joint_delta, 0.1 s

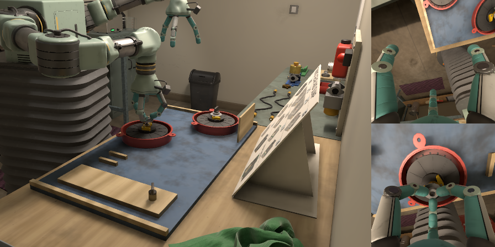R joints 85 42 -87 112 -130 111 4, 460 -192 78, 0 0 -100, -87 -50 0, 18, tips 0 -18 132, 15 7 132, -14 8 132. L joints 113 26 -91 92 -111 122 -65, 491 108 289, 0 0 -100, 0 -100 0, 142, tips 0 82 147, 71 -41 147, -71 -41 147. Torso joints 368. Base. Camera 767 -1119 452, -18 91 -37, 98 20 3

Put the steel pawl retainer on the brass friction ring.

R496499499498497496501485t500507496i488495492m510494493 B500500500
